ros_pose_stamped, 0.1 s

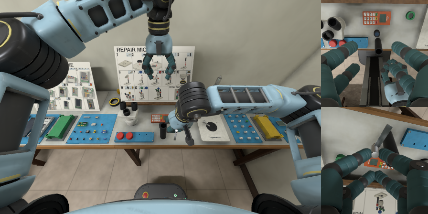R 359 -65 971, 24 7 -97, -22 98 1, 6, tips 19 -10 131, 19 12 131, -19 6 130, -19 -5 130. L 494 3 1136, 0 0 -100, 0 -100 0, 45, tips 19 31 131, 19 -30 131, -19 -30 131, -19 30 131. Base. Head 0 50. Camera 132 -1 1369, 64 0 -77, 0 -100 0
right_pose: {position: {x: 0.3589, y: -0.0648, z: 0.9710}, orientation: {x: -0.107, y: 0.986, z: 0.020, w: 0.125}}
right_gripper: {position: 0.0065}
right_thumb: {thumb_x: 0.0187, thumb_y: -0.0104, thumb_z: 0.1306}
right_index: {index_x: 0.0186, index_y: 0.0123, index_z: 0.1305}
right_middle: {middle_x: -0.0186, middle_y: 0.0060, middle_z: 0.1301}
right_ring: {ring_x: -0.0186, ring_y: -0.0051, ring_z: 0.1302}
left_pose: {position: {x: 0.4944, y: 0.0035, z: 1.1361}, orientation: {x: -1.000, y: 0.000, z: 0.001, w: 0.000}}
left_gripper: {position: 0.0448}
left_thumb: {thumb_x: 0.0186, thumb_y: 0.0306, thumb_z: 0.1310}
left_index: {index_x: 0.0186, index_y: -0.0304, index_z: 0.1306}
left_middle: {middle_x: -0.0186, middle_y: -0.0304, middle_z: 0.1306}
left_ring: {ring_x: -0.0186, ring_y: 0.0304, ring_z: 0.1311}
base: {forward: 0.0000, left: 0.0000, turn_left: 0.000}
head: {pan: -0.001, tilt: 0.872}

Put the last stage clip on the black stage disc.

right_pose: {position: {x: 0.3701, y: -0.1438, z: 0.9603}, orientation: {x: -0.041, y: 0.992, z: 0.003, w: 0.120}}
right_gripper: {position: 0.0000}
right_thumb: {thumb_x: 0.0188, thumb_y: -0.0008, thumb_z: 0.1264}
right_index: {index_x: 0.0186, index_y: -0.0030, index_z: 0.1238}
right_middle: {middle_x: -0.0186, middle_y: -0.0077, middle_z: 0.1231}
right_ring: {ring_x: -0.0186, ring_y: 0.0084, ring_z: 0.1232}
left_pose: {position: {x: 0.4941, y: 0.0032, z: 1.1360}, orientation: {x: -1.000, y: 0.000, z: 0.001, w: 0.001}}
left_thumb: {thumb_x: 0.0186, thumb_y: 0.0309, thumb_z: 0.1308}
left_index: {index_x: 0.0186, index_y: -0.0308, index_z: 0.1307}
left_middle: {middle_x: -0.0186, middle_y: -0.0308, middle_z: 0.1307}
left_ring: {ring_x: -0.0186, ring_y: 0.0308, ring_z: 0.1307}
head: {pan: -0.003, tilt: 0.871}
